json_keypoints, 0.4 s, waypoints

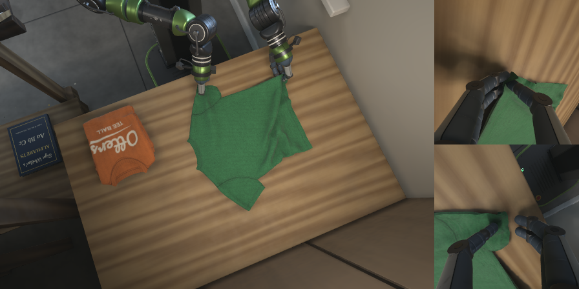R 360 -61 23, 0 0 -100, -85 52 0, 28, tips 0 -23 146, 12 22 146, -12 21 146. L 467 204 34, 39 8 -92, 91 12 40, 0, tips 0 6 146, 12 -3 148, -12 -4 147. Base. Camera 754 -197 973, -18 8 -98, 44 90 0
{"right": {"points": [359.3, -61.1, 142.9, 380.1, -73.2, 23.0, 339.4, -48.4, 22.9], "thumb": [0.0, -23.2, 145.6], "index": [11.5, 21.8, 146.1], "middle": [-11.5, 21.4, 146.3]}, "left": {"points": [419.2, 194.4, 143.9, 475.6, 205.4, 38.1, 457.4, 203.1, 30.1], "thumb": [0.0, 6.3, 145.6], "index": [11.5, -3.2, 147.6], "middle": [-11.5, -4.3, 147.4]}, "base": [0.0, 0.0, 0.000]}

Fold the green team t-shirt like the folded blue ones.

{"right": {"points": [358.6, -61.2, 139.1, 380.0, -73.3, 19.2, 338.7, -48.7, 19.0], "thumb": [0.0, -23.5, 145.7], "index": [11.5, 22.3, 145.7], "middle": [-11.5, 21.5, 145.9]}, "left": {"points": [418.0, 195.1, 144.0, 475.0, 205.1, 38.4, 456.8, 203.0, 30.2], "thumb": [0.0, -18.2, 131.4], "index": [11.5, 17.8, 136.3], "middle": [-11.5, 15.5, 136.7]}, "base": [-0.2, -0.3, 0.000]}
